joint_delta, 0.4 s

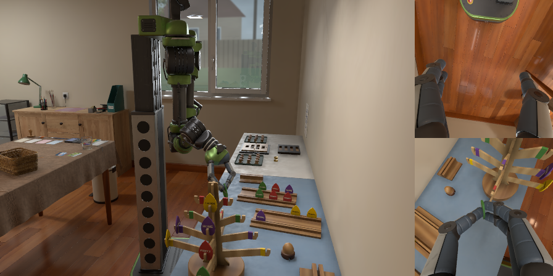R joints 73 -11 128 42 -80 80, 277 -613 984, 21 -62 -76, -95 -31 -1, 0, tips 0 -7 143, 12 6 145, -12 6 146. L joints 88 -27 133 -41 -103 -99, 16 422 887, 0 0 -100, -100 0 0, 126, tips 0 75 145, 12 -74 147, -12 -74 147. Torso joints 665. Base. Camera 273 -1616 1404, -5 97 -24, 100 5 0

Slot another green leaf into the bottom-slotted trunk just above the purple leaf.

R559597457389540657500t500528482i500477486m500475485 B500500500
